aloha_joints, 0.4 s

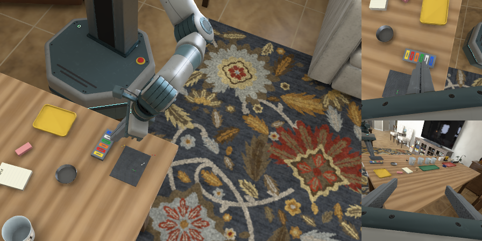R joints 32 26 -19 122 -119 62 -16, 645 -62 225, 56 78 -26, 83 -55 13, 128. L joints 27 56 -1 80 -102 99 119, 585 568 50, 23 -39 -89, -86 -52 0, 1. Torso joints 647. Camera 1008 937 1070, -48 -20 -85, -52 85 10
[0.469, 0.980, -0.011, 1.400, -1.785, 1.721, 2.081, 0.01, 0.552, 0.457, -0.328, 2.127, -2.080, 1.084, -0.283, 1.00, 0.647]

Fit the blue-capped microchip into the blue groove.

[0.570, 1.019, -0.243, 1.309, -1.597, 1.742, 1.718, 0.00, 0.552, 0.457, -0.327, 2.128, -2.080, 1.084, -0.283, 1.00, 0.647]
